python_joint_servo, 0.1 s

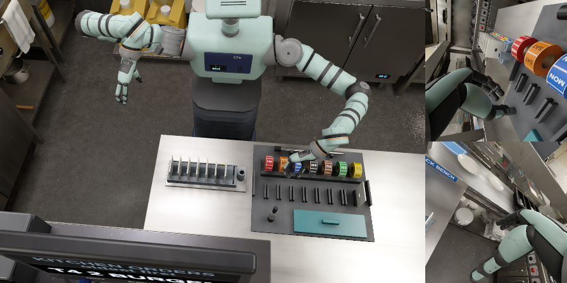R joints 132 95 -75 117 -131 131 -157, 396 -300 363, 0 0 -100, 92 -38 0, 81, tips 13 -10 103, 18 89 104, 3 90 105. L joints 50 73 -26 102 124 -72 -49, 541 259 126, 50 -6 -86, 2 100 -5, 17, tips 13 -25 105, 20 -54 106, 5 -54 105. Torso joints 230. Base. Camera 1071 10 1249, -50 -4 -87, -8 100 0
right.servo_j([2.297, 1.656, -1.306, 2.051, -2.284, 2.285, -2.741])
right.gripper.move(0.081)
right.move_thumb(0.013, -0.010, 0.103)
right.move_index(0.018, 0.089, 0.104)
right.move_middle(0.003, 0.090, 0.105)
left.servo_j([0.869, 1.271, -0.446, 1.773, 2.170, -1.253, -0.862])
left.gripper.move(0.017)
left.move_thumb(0.013, -0.025, 0.105)
left.move_index(0.020, -0.054, 0.106)
left.move_middle(0.005, -0.054, 0.105)
torso.move(0.230)
base.move(0.000, 0.000, 0.000)

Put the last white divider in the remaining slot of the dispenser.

right.servo_j([2.298, 1.656, -1.306, 2.050, -2.284, 2.286, -2.741])
left.servo_j([0.811, 1.314, -0.385, 1.653, 2.287, -1.325, -1.007])
left.move_thumb(0.013, -0.024, 0.105)
left.move_middle(0.006, -0.054, 0.106)
